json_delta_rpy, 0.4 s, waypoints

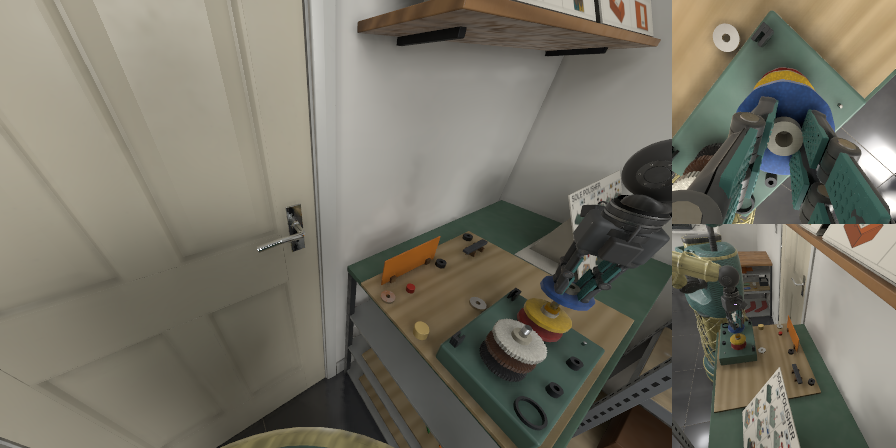R 628 -184 221, 1 0 -100, -4 -100 0, 23. Camera 125 47 562, 70 45 -56, 54 -84 0

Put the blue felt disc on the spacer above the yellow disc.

{"arm": {"position": {"x": -0.3, "y": 0.2, "z": -4.9}, "rotation": {"roll": 0.0, "pitch": 0.0, "yaw": 4.9}, "grip": 0.00}}
